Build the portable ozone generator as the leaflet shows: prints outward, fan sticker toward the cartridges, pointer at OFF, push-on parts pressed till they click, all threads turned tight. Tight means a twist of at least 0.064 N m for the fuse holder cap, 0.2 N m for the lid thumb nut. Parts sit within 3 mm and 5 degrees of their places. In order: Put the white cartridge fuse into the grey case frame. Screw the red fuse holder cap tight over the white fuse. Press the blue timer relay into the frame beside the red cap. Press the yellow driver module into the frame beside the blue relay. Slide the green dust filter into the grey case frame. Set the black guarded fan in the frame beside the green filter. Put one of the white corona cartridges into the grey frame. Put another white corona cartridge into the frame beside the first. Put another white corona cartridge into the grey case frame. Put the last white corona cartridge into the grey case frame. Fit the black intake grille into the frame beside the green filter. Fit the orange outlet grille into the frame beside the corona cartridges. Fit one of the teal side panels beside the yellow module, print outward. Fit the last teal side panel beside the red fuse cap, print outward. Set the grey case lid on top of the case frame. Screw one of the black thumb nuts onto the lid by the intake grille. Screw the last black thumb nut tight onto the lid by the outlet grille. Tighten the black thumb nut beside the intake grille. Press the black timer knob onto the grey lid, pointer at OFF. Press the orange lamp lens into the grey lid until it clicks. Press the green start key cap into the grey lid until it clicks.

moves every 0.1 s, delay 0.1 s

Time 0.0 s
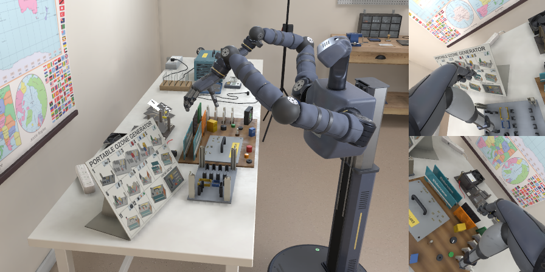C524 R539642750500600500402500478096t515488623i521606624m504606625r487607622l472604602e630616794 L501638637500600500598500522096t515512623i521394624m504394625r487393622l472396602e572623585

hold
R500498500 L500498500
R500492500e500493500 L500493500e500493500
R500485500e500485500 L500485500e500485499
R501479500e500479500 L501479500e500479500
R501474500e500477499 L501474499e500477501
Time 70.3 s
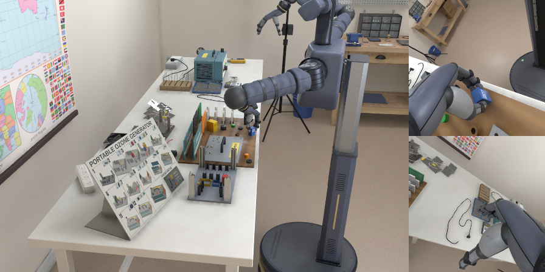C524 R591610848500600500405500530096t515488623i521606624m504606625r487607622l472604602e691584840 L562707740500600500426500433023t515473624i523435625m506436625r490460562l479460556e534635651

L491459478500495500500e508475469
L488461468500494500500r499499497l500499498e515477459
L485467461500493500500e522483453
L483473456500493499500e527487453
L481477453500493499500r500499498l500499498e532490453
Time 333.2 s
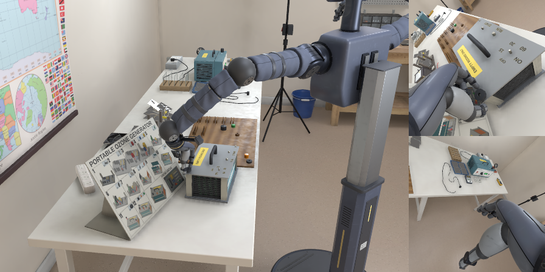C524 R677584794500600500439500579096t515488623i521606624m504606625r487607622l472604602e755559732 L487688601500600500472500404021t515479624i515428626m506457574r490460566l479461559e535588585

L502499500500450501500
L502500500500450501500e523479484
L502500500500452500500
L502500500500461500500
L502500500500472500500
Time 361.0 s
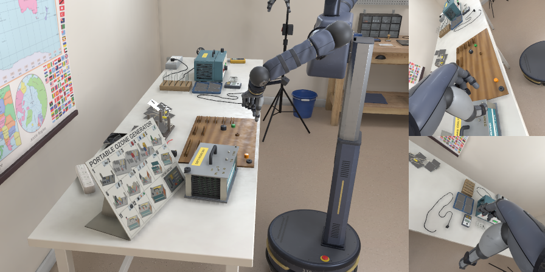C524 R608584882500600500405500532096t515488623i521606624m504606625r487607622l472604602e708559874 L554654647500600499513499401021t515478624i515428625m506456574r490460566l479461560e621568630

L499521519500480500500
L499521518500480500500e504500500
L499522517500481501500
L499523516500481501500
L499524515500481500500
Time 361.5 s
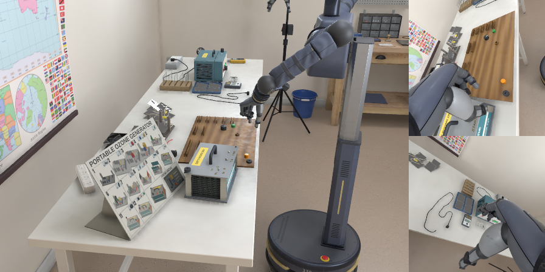C524 R608584882500600500405500532096t515488623i521606624m504606625r487607622l472604602e708559874 L553665657500600500548500412021t515478624i515428625m506456574r490460566l479461560e623568631

L499525514500480500500
L499526513500480501500
L499528512500481501500
L499529511500481500500
L499531510500481500500
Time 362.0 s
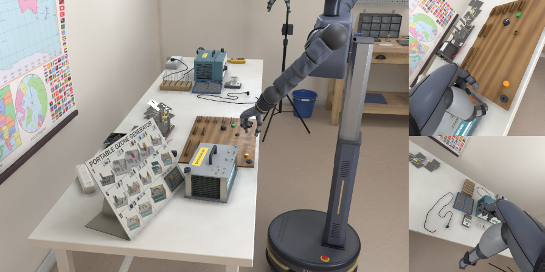C524 R608584882500600500405500532096t515488623i521606624m504606625r487607622l472604602e708559874 L553680664500600500576500435021t515478624i515428625m506456574r490460566l479461560e618570630

L499533508500481500500
L499533506500481501500
L500533504499483501500
L500527502499488500500e487521499
L500519501500492500500e488515501
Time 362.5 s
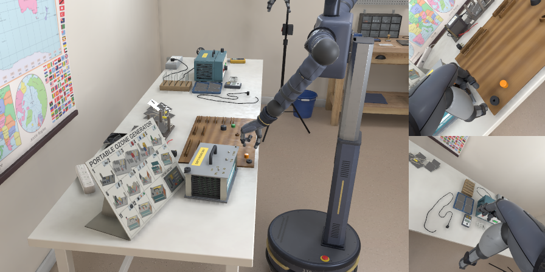C524 R608584882500600500405500532096t515488623i521606624m504606625r487607622l472604602e708559874 L552697668500600500593500464021t515478624i515428625m506456574r490460566l479461560e611584628

L500510501
hold
L501500499499500500500
hold
hold
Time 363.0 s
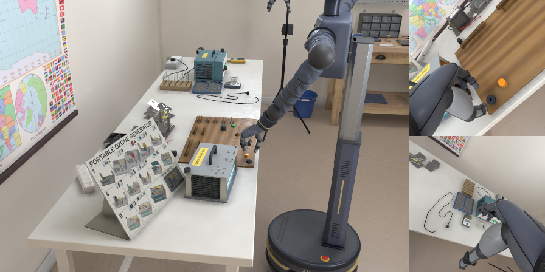C524 R608584882500600500405500532096t515488623i521606624m504606625r487607622l472604602e708559874 L552701668500600500595500469021t515478624i515428625m506456574r490460566l479461560e608587628

L500509500
L499518500
L499524500
L499526500
L500522500
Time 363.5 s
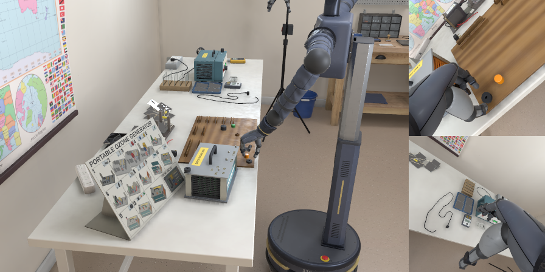C524 R608584882500600500405500532096t515488623i521606624m504606625r487607622l472604602e708559874 L552709668500600500595500469021t515478624i515428625m506456574r490460566l479461560e605592629

L500516500
L501508500
hold
hold
hold
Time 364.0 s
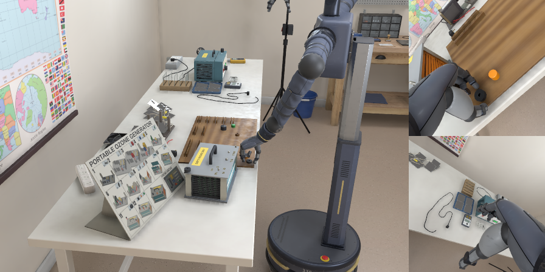C524 R608584882500600500405500532096t515488623i521606624m504606625r487607622l472604602e708559874 L552715668500600500595500469021t515478624i515428625m506456574r490460566l479461560e601597630

Lt500496500i500503500
Li500504500
Lt500496500
Lt500496500i500504500
Lt500496500i500504500
Lt500496500i500504500
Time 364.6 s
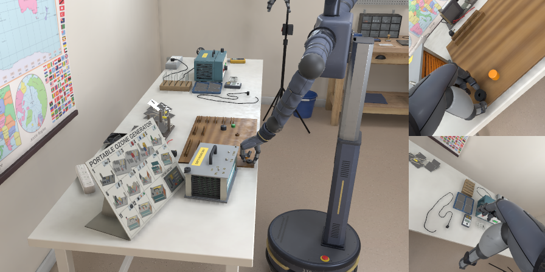C524 R608584882500600500405500532096t515488623i521606624m504606625r487607622l472604602e708559874 L552715668500600500595500469014t515474624i515432625m506456574r490460566l479461560e601597630

Lt500499500i500502500
Lt500496499i500504499m500500499r500500499l500499499
Lt500491498i501509498m500500497r500500497l501500498
Lt501488496i502512496l501500497
L500499500m500500497r500500497l501500497
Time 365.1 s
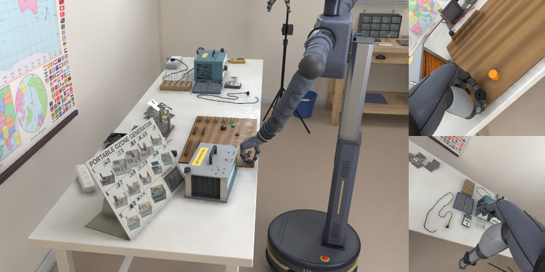C524 R608584882500600500405500532096t515488623i521606624m504606625r487607622l472604602e708559874 L552715668500600500595500469010t515471624i516435625m506456572r490460564l479461559e601597630

L500493500t501487496i501513496m500500497r500500497
L500484500i501512497m500500497r500500497l501500497
L500474500m500500497r500500497l500500498
L499465500t502487497m500500497r500500497l500500498
L495457496m500500497l500500498
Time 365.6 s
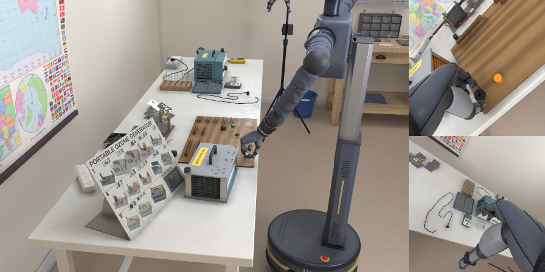C524 R608584882500600500405500532096t515488623i521606624m504606625r487607622l472604602e708559874 L552706668500600500595500469010t514470624i516435625m506456568r490460560l479461554e605593629

L490453491m500500497r500499497l500499498
L482455484501500501500t502486496i501513496m500500497
L475462479l500499499
L469473475i502513496m500499498r499499499l500499499
L468486475500500501500
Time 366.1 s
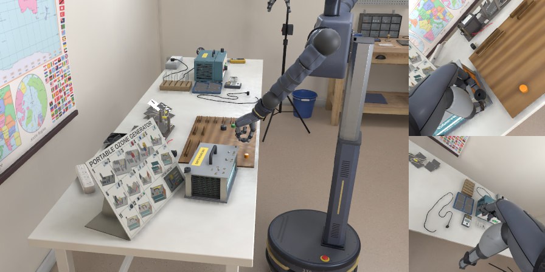C524 R608584882500600500405500532096t515488623i521606624m504606625r487607622l472604602e708559874 L543684660499600500595501469009t515470624i515435625m506456564r490459557l479460552e612575630

L477500482
L490509490r500498499l500499499
L498509496
hold
hold
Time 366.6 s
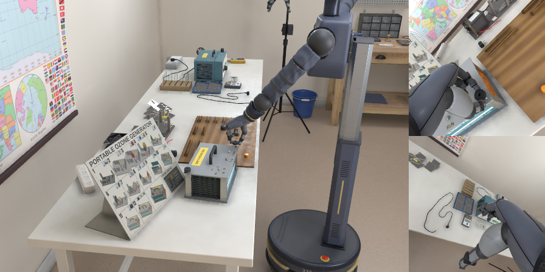C524 R608584882500600500405500532096t515488623i521606624m504606625r487607622l472604602e708559874 L535685653498600500595502469010t515470624i516435625m506455563r490457556l478458551e607576630

hold
hold
L500500500501500500500
hold
L501501500
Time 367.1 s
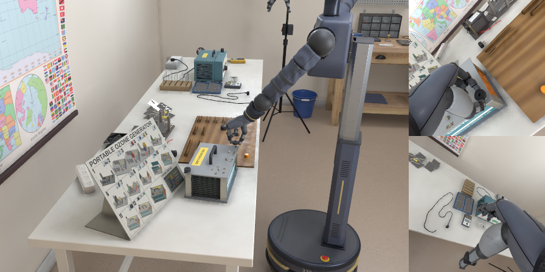C524 R608584882500600500405500532096t515488623i521606624m504606625r487607622l472604602e708559874 L535685653498600501595502469010t515470624i516435625m506455563r490457556l478458551e608576630

L501501500
hold
hold
L500502500501500499500t503486496
L500504499
L500505499
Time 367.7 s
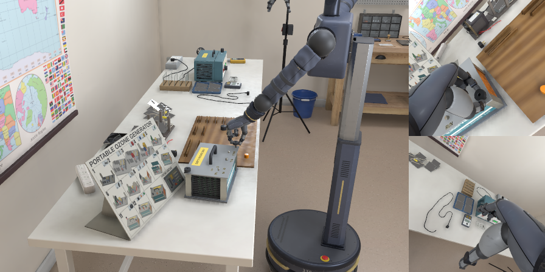C524 R608584882500600500405500532096t515488623i521606624m504606625r487607622l472604602e708559874 L536685653498600502595502469010t515470624i516435625m506455563r490457556l478458551e608576630

L500505500
hold
hold
hold
L499501501
Lt502488497i501511497
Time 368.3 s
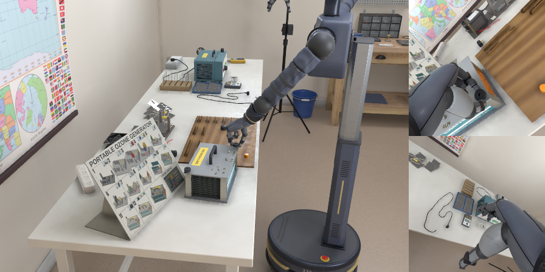C524 R608584882500600500405500532096t515488623i521606624m504606625r487607622l472604602e708559874 L536687653499600502595502469010t516470624i516435625m506455563r490457556l478458551e607578630

L500500501500506500500t501492498i500507498
L500500500500517500500t502490498i501508498
L499501500500531500500t501494499i501505499
L499501501500544500500m500500501r500500501l501500501
L499501501500552500500t500493498i501506499r500501501
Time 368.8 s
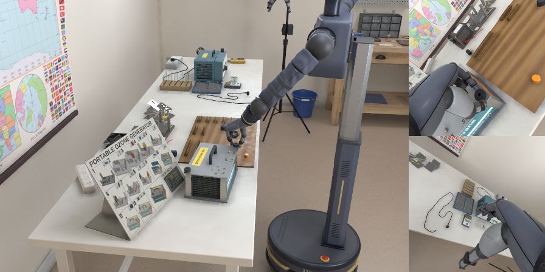C524 R608584882500600500405500532096t515488623i521606624m504606625r487607622l472604602e708559874 L536687653499600502579502439011t517471624i515435625m506455563r490457556l478458551e606580630

L499501501500554499500t500491497i501508498
L499501501500554499500t500489497i501509498
L500501500500554499500t500488497i502511497r500499499
L501501500500554499500t500487497i502512497m500500499l500500499
L501501500500553499500t500486496i502514496e474540515
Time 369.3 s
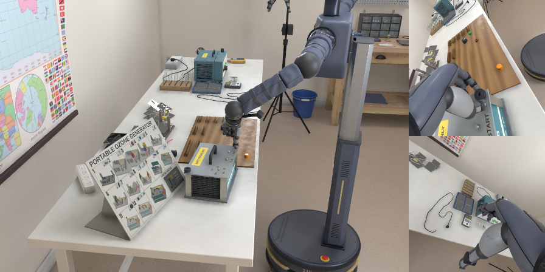C524 R608584882500600500405500532096t515488623i521606624m504606625r487607622l472604602e708559874 L535687653501600502492502400010t516470624i515435625m506455564r490457557l479458552e597597631

L500501500499554500500
L500500500499554500500
L500501500499554499500
L500501500499554499500
L500500500499542500500t502489497i502513496
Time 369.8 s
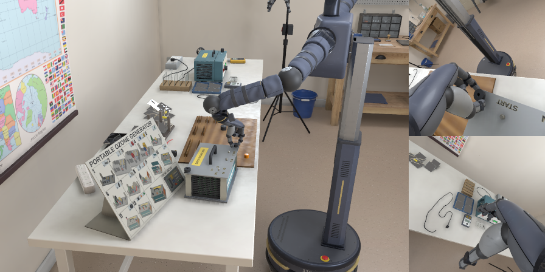C524 R608584882500600500405500532096t515488623i521606624m504606625r487607622l472604602e708559874 L535687654502600500412502453009t514469624i515435625m506455563r490457556l478458551e584613640

L500500500499521500500t503487497i503514496
Lt502492498i502510497
Lt502495499i501506499
Lt502493498i501507498m500500501l500500501
L500501499500500500500t501496499i500504499
L500501499500501500500t500499500i500501500m500500499l500500499
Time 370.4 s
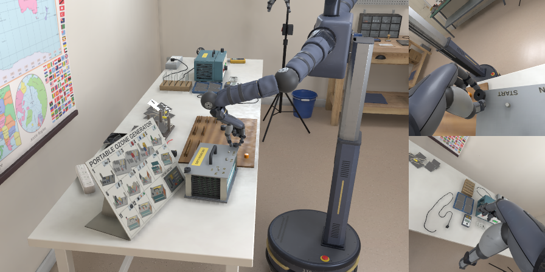C524 R608584882500600500405500532096t515488623i521606624m504606625r487607622l472604602e708559874 L535687654502600498402502480010t515470624i515434625m506455563r490457556l478458551e581614642

L500500499501495500500t500501500i500499500m500500499l500500499
L500500499501484501500t500503500i501498500
L500500499500470501500t500504500i501496500
L501500499500457501500t500506500i500495500m500501503r500501502l501501502
L500499500500449502500i499497500m500501506r500500504l501501503
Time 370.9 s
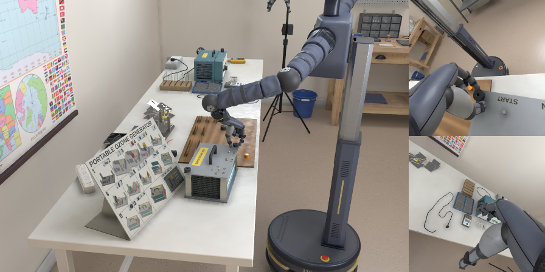C524 R608584882500600500405500532096t515488623i521606624m504606625r487607622l472604602e708559874 L535687653502600499413501451016t515474624i516431625m506455562r490457556l478458550e583614641

L501498500500446502500r500501504l501502506
L501498501501446501500m500500506r500503504l500501504
L500499501501446501500m500500506r500503504
L500499500501446501500m500500502r500501504l500500502
L500499500501446501500m500500502r500500504
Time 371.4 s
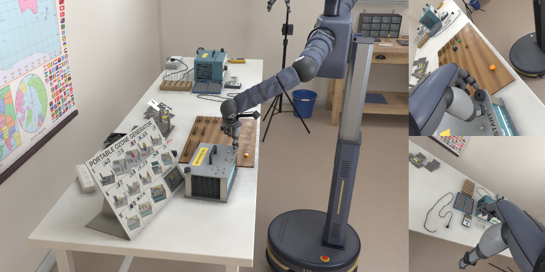C524 R608584882500600500405500532096t515488623i521606624m504606625r487607622l472604602e708559874 L535687653500600500493500400020t515477624i515429625m506457571r490460562l478460556e595601632

L500500500500446501500m500500502r500500502
L500500500500445500500r500500502l500500502e517465498
L502500500500445500500m500500502
L502500500500446501500
L501500500500446501500l501500501
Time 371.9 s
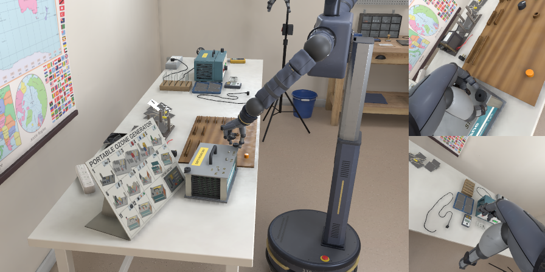C524 R608584882500600500405500532096t515488623i521606624m504606625r487607622l472604602e708559874 L535687653501600500581500441020t515477624i515429625m507457574r490460566l478460559e604581630

L500499501500446501500
L499499501500446500500e489495505
L500500500500446500500
L501501500499446500500
L501501501499447500500
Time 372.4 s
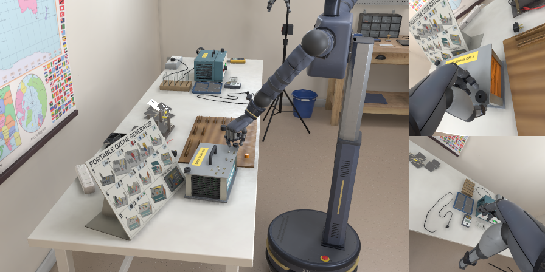C524 R608584882500600500405500532096t515488623i521606624m504606625r487607622l472604602e708559874 L535687653499600501593500536020t515477624i515429625m507457574r490460566l479460559e602576632

L501501501500447499500
L501500501500446499500
L500500501500446499500
L499500502500446499500
L499501503499452499500
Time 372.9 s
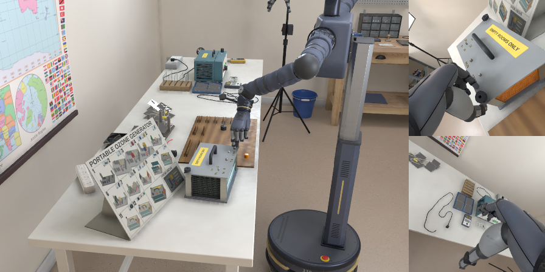C524 R608584882500600500405500532096t515488623i521606624m504606625r487607622l472604602e708559874 L536687653500600501520499598020t515477624i515429625m507457574r490460566l479460559e596598631

L499501502499463500500
L500500501500477500500
L500499500500490500500
hold
L500500501
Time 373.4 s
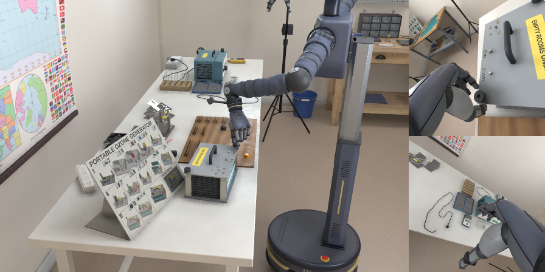C524 R608584882500600500405500532096t515488623i521606624m504606625r487607622l472604602e708559874 L535687653500600500472500596020t515477624i515429625m507457574r490460566l479460559e591612636

hold
L500500500t500496500i500505500
hold
Lt500496500i500505500
Lt500496500i500505500
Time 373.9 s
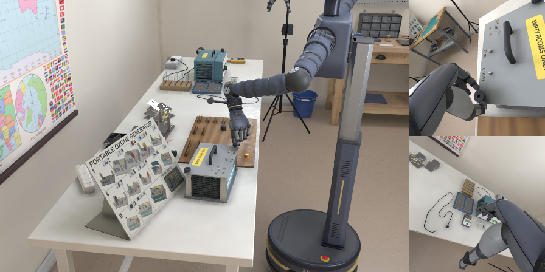C524 R608584882500600500405500532096t515488623i521606624m504606625r487607622l472604602e708559874 L535687653500600500473500596015t515474624i515432625m507457574r490460566l479460559e591612636

Lt500496500i500505500
Li500505500
Lt500499499i500503499
Lt501493498i501508497m500500499r500500499l500500499
Lt501488497i502513496m500500497r500500497l500500497
Lt501486497i502514496
L500500500500506500500t501486496m500500497r500500497
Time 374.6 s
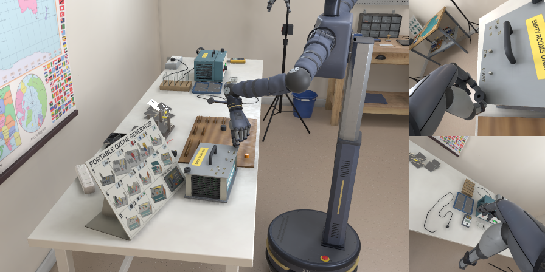C524 R608584882500600500405500532096t515488623i521606624m504606625r487607622l472604602e708559874 L536687653500600500473500596010t515472624i515437625m507457573r490460565l479460558e591612636

L500500500500517500500t501486496m500500497r500500497l501499498
L500500500500530500500m500500497l501499498
L500500500500543500500m500500497r500500497l501499498
L500500500500551500500m500500497r500500497l500500498
L500500500500553500500
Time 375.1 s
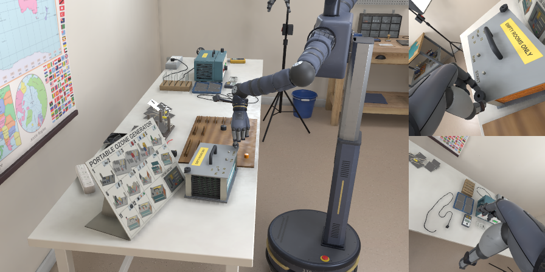C524 R608584882500600500405500532096t515488623i521606624m504606625r487607622l472604602e708559874 L535687653500600500514500599009t515471624i515437625m507456568r490460561l479459555e595603632

L500500500500553500500m500500497r500499497l500500498
L500500499500553500500
L500500499501553500500
L499500499501553500500m500499498r499499499l500499499
L499500499501553500500
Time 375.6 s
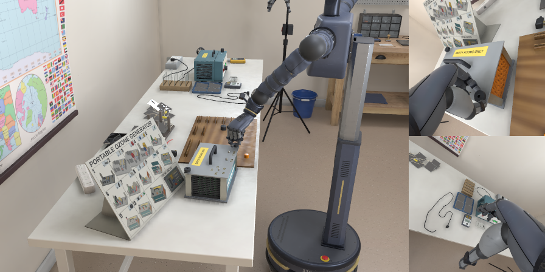C524 R608584882500600500405500532096t515488623i521606624m504606625r487607622l472604602e708559874 L535687654500600500590500543009t515471624i515437625m507456565r491459557l479459552e601579632

L500500499501553500500
L500500498500553500500r500499499l500500499
L500500498500553500500
L500500499500553500500
L500500499500553500500
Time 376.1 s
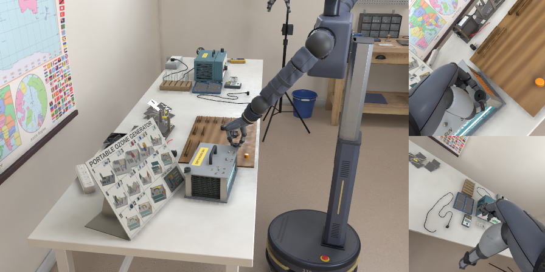C524 R608584882500600500405500532096t515488623i521606624m504606625r487607622l472604602e708559874 L536687654500600500585500448010t516471624i515437625m507455563r490458556l478458551e606579630

L499501498501552500500
L499501498501552500500
L499500499500553500500
L499500499499553500500
L499501499499552499500t500488497i503515495r500499500
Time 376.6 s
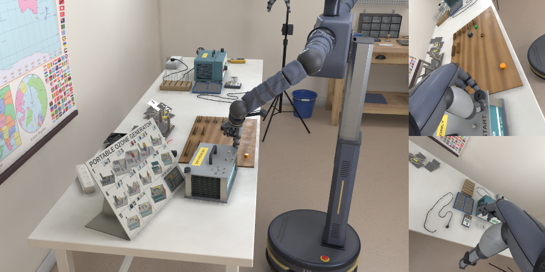C524 R608584882500600500405500532096t515488623i521606624m504606625r487607622l472604602e708559874 L536687654499600500504500400009t516470624i515436626m507455563r490458556l478459551e598595631

L499501499500552499500
L499501499500553499500
L499501499499553500500
L498500499499541500500e484508512
L499500499499520500500
